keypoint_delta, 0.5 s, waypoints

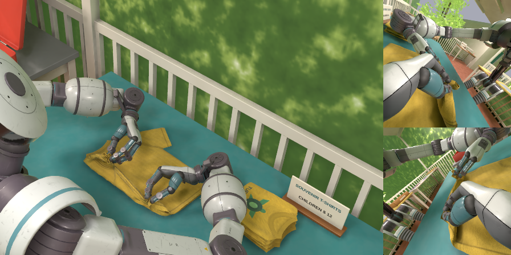R -48 1358 1178, -59 39 -70, -76 1 65, 0, tips 23 50 152, 30 70 154, 6 68 153. L -199 1326 1335, -59 41 -70, -75 6 66, 0, tips 23 -49 152, 29 -71 155, 6 -66 152. Base. Camera 1414, 4 66 75, 100 -6 0

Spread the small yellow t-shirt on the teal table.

R510513512498489496498489496t502519492i500486494m500496497 L518528521497487496497487496t501479492i500518493m501504498
